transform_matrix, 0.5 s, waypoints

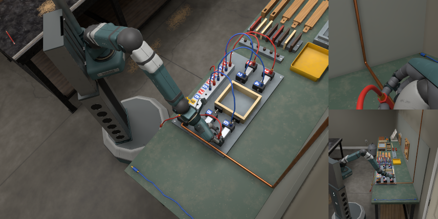R 503 -556 923, 72 -13 -69, -12 -99 6, 0, tips 13 36 105, 19 56 108, 6 45 63. Base. Camera 326 -1014 2100, -3 50 -87, 96 -22 -16
matrix: 0.688 -0.119 0.716 0.503 -0.038 -0.991 -0.128 -0.556 0.725 0.061 -0.686 0.923; gripper: 0.000; thumb: 0.013 0.036 0.105; index: 0.019 0.056 0.108; middle: 0.006 0.045 0.063
base: 0.000 0.000 0.000

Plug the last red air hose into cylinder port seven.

matrix: 0.689 -0.118 0.715 0.502 -0.038 -0.991 -0.127 -0.557 0.724 0.061 -0.687 0.924; thumb: 0.022 0.056 0.094; index: 0.023 0.035 0.092; middle: 0.006 0.045 0.064
